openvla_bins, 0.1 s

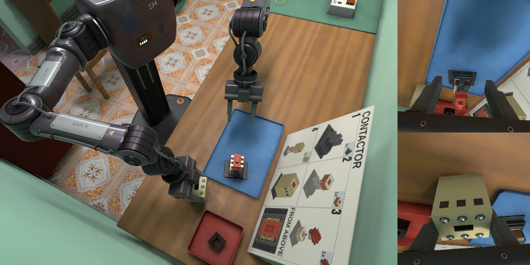R 3 172 731, 49 48 72, 14 -86 48, 63. L 136 -46 766, 0 84 55, 99 9 -14, 60. Base. Camera 775, -8 -49 -87

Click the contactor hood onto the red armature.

130 122 118 128 128 128 122 128 128 128 128 128 128 139 128 128 128
